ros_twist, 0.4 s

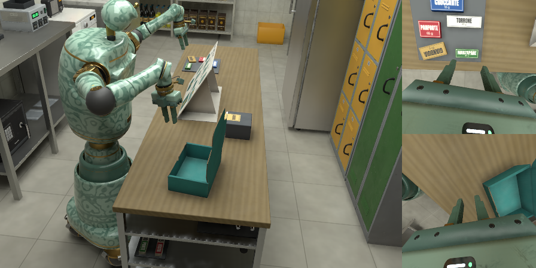R 418 -254 145, 17 0 -99, 92 -35 16, 26. L 312 664 148, 25 2 -97, -16 -99 -6, 58. Base. Camera 683 -1500 858, -10 85 -52, 99 14 4

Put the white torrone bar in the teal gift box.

right_twist: {linear: {x: 0.000, y: 0.000, z: 0.000}, angular: {x: 0.00, y: 0.00, z: 0.00}}
right_gripper: {position: 0.026}
left_twist: {linear: {x: 0.000, y: 0.000, z: 0.000}, angular: {x: 0.00, y: 0.00, z: 0.00}}
left_gripper: {position: 0.058}
cmd_vel: {linear: {x: -0.005, y: 0.120}, angular: {z: 0.028}}
